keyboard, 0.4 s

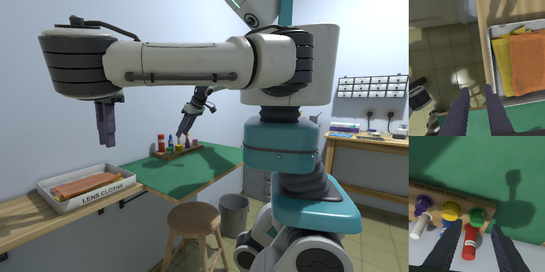R -115 193 968, -45 86 24, -47 0 -88, 50. L -286 133 552, -6 100 4, -80 -7 60, 25. Base. Camera 336, 0 21 98, 100 1 0

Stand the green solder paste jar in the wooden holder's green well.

R> d46 r31 s18 k2 e1 l4
